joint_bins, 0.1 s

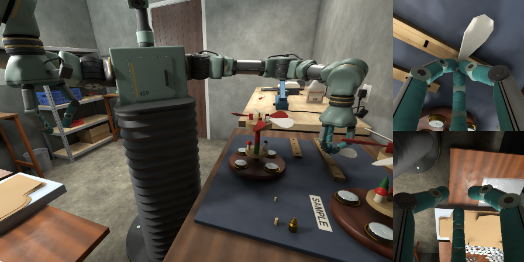R joints 118 60 -96 130 -107 117 -83, 350 -267 243, 0 0 -100, 41 -91 0, 31, tips 0 -23 146, 20 12 147, -20 12 146. L joints 77 70 -81 84 -127 104 0, 472 513 61, 0 0 -100, 94 33 0, 2, tips 0 9 146, 9 -5 147, -7 -2 146. Torso joints 344. Base. Camera 832 -74 352, -89 29 -35, 33 94 -6

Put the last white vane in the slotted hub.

128 128 128 128 128 128 128 55 128 128 128 128 128 128 128 128 128 136 129 127 133 126 138 124 1 128 128 128 128 128 128 128 128 128 128 128 128 128
